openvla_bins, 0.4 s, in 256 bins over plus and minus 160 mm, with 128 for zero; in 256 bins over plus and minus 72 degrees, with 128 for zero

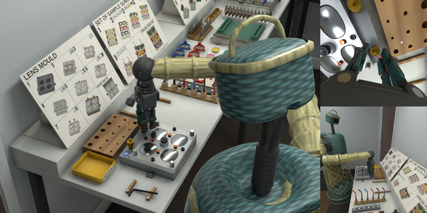R -52 59 1678, 0 81 59, -43 -53 73, 35. Base. Camera 1115, -1 -81 -59

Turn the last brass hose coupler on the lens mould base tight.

120 130 124 128 128 128 80 128 128 128
